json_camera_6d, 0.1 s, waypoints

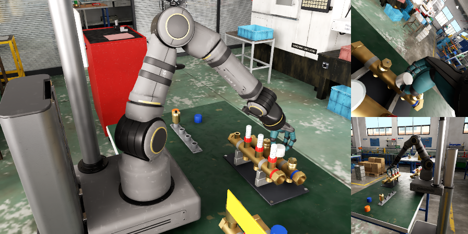R 332 99 914, 2 89 46, 93 -19 32, 27, tips 11 18 104, 21 58 105, 5 57 105. Base. Camera 620, -4 -89 -46
{"arm": {"position": [0.332, 0.099, 0.914], "rotation": [-0.370, -0.420, 0.829, 0.929, -0.187, 0.320], "gripper": 0.027, "thumb": [0.011, 0.018, 0.104], "index": [0.021, 0.058, 0.105], "middle": [0.005, 0.057, 0.105]}, "base": [0.000, 0.000, 0.000]}

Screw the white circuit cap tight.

{"arm": {"position": [0.331, 0.098, 0.915], "rotation": [0.182, -0.453, 0.873, 0.983, 0.057, -0.175], "gripper": 0.013, "thumb": [0.015, 0.038, 0.098], "index": [0.018, 0.044, 0.101], "middle": [0.005, 0.045, 0.101]}, "base": [0.000, 0.000, -0.001]}
